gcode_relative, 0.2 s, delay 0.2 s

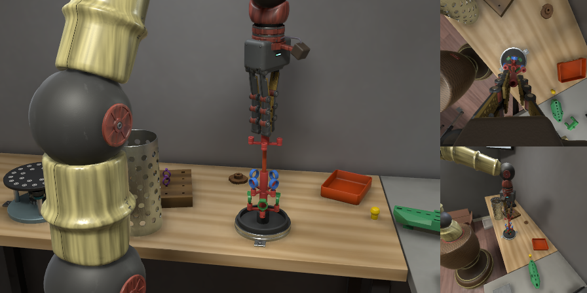R 443 -323 248, 0 0 -100, 63 -78 0, 16. Base. Camera -527 -82 606, 91 -14 -38, -15 -99 0

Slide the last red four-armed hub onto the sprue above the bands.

G91 G1 X0.8 Y0.3 Z-5.0 A0.0 B0.0 C0.0 S9.4
